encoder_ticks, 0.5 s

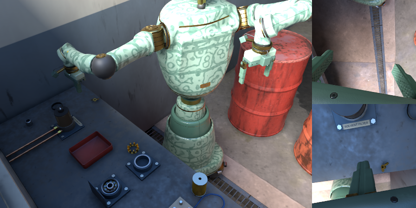R joints 105 51 92 111 59 96 -127, -43 -616 166, 0 0 -100, -90 -44 0, 0. L joints 122 21 -97 100 -100 108 -137, 406 54 329, 0 0 -100, 0 100 0, 110. Torso joints 341. Base. Camera 1077 -598 958, -71 24 -66, 37 93 -5
3238,2628,3098,3315,2723,3136,605,0,3441,2292,947,3190,915,3274,488,110,341,0,0,2048

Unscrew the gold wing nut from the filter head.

3197,2661,3142,3281,2688,3144,779,57,3441,2293,946,3191,914,3274,487,110,341,0,0,2048
